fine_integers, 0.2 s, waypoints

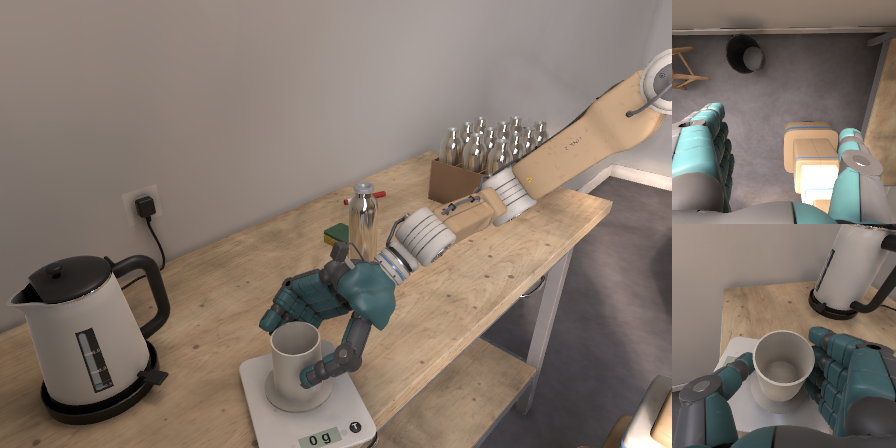R 633 -519 993, 80 -27 -53, -28 -96 6, 70, tips 0 -52 180, 43 44 184, 14 44 184, -14 44 184, -43 44 184. L 654 241 950, 0 0 -100, 0 -100 0, 156, tips 0 97 180, 43 -93 183, 14 -93 183, -14 -93 183, -43 -93 183. Camera 967 -87 1513, -61 -63 -48, -71 70 -2
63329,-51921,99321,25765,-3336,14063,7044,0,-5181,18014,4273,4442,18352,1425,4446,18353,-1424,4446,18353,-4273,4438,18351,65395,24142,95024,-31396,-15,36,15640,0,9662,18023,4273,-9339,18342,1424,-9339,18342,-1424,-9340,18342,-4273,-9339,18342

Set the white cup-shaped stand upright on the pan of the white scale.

63270,-51894,98969,25767,-3345,14064,5554,0,-3740,17837,4273,3870,18267,1424,3772,18268,-1424,3773,18268,-4273,3868,18267,65407,24137,95019,-31408,-16,17,15640,0,9662,18023,4273,-9340,18342,1425,-9340,18342,-1424,-9340,18342,-4273,-9340,18342
